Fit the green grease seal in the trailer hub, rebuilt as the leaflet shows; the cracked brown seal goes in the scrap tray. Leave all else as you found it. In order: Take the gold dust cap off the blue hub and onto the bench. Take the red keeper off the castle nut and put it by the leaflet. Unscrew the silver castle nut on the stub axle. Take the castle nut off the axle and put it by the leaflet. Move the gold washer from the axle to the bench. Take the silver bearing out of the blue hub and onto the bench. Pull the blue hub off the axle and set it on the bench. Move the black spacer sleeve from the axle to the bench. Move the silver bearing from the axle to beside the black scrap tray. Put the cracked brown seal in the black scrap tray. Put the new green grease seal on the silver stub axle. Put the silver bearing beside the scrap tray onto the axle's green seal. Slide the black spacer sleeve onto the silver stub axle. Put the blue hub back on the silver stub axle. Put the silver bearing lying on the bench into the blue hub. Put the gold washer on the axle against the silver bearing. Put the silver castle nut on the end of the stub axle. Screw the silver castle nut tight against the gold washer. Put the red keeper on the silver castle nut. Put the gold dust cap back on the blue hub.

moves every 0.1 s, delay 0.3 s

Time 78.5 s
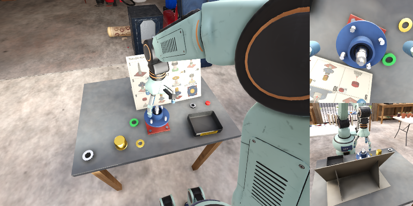C550 R501619349500600500401500486125t500430647i561535647m439535647e535516280

R500512501500495500500t500506500i490495500m510494500
R500513500500496500500t500507500i490495500m510494500
R500514500t500508500i490494500m510494500
R500516500t500509500i490494500m510494500
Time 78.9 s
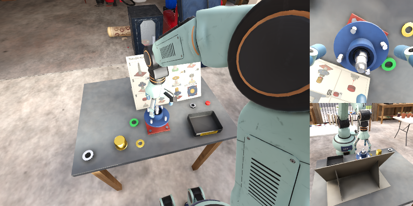C550 R501624349500600500402500479103t500437647i550529647m450529647e534517283

R500518500t500509500i496497500m504498500
R500517500t500508500i496497500m504498500
R500516500t500511500i497498500
R500515500t500504499i491495498m508495498
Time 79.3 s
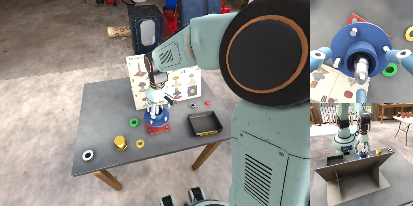C550 R501631349500600500403500476078t500447647i538522647m462522647e533519286

R500509500t500519496i473485491m526485491
Rt500506499i493496498m508496498
Rt500500501i505503501m495503501
Rt500505500i492497499m507497499
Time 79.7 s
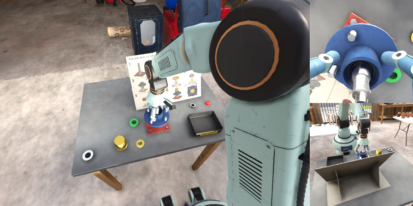C550 R501637349500600499403500476058t500459646i530517646m469517645e532520288

Rt500524493i470483487m530483487
Rt500539481i454473468m546474468
Rt500541477i451472460m549472461
hold
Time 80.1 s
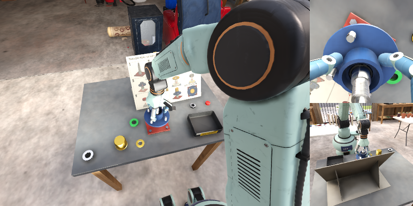C550 R501637349500600500403500476056t500463646i530518646m469518646e532520288

hold
hold
R500494500
R500488500
R500476501
